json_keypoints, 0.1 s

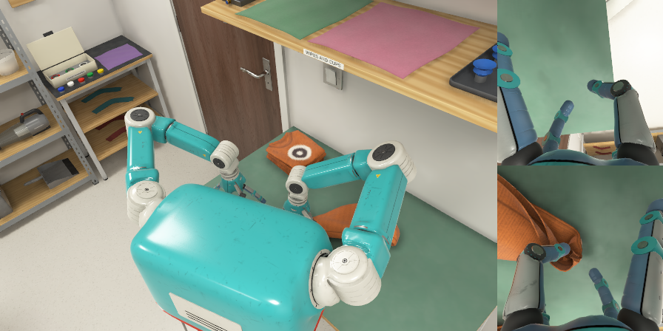R 352 -1 826, -3 11 -99, -15 98 11, 40, tips 0 -27 123, 94 0 111, 0 27 123, -94 0 111. L 331 199 896, 7 1 -100, -99 -12 -7, 30, tips 0 22 123, 96 0 109, 0 -22 124, -96 0 108. Base. Camera -388 -381 1895, 60 42 -68, 46 -88 -14
{"right": {"points": [355.4, -13.6, 945.1, 356.8, -30.6, 822.5, 347.6, 28.7, 829.1], "thumb": [0.0, -26.8, 122.9], "index": [93.7, 0.0, 110.8], "middle": [0.0, 26.9, 123.0], "ring": [-93.7, 0.0, 110.8]}, "left": {"points": [322.9, 198.4, 1016.2, 306.5, 196.1, 894.7, 356.5, 202.2, 898.3], "thumb": [0.0, 22.0, 122.9], "index": [95.6, 0.0, 108.7], "middle": [0.0, -21.9, 123.7], "ring": [-96.4, 0.0, 108.4]}, "base": [0.0, 0.0, 0.000]}

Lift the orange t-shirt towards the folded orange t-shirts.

{"right": {"points": [353.6, -9.1, 944.2, 354.5, -21.4, 821.1, 344.8, 37.6, 830.0], "thumb": [0.0, -26.5, 122.7], "index": [97.3, 0.0, 107.3], "middle": [0.0, 26.8, 123.0], "ring": [-97.3, 0.0, 107.3]}, "left": {"points": [322.9, 198.5, 1016.4, 306.7, 196.2, 894.9, 356.4, 202.2, 898.5], "thumb": [0.0, 22.3, 123.3], "index": [95.4, 0.0, 108.9], "middle": [0.0, -22.4, 122.9], "ring": [-95.7, 0.0, 108.4]}, "base": [-0.2, 0.0, 0.000]}
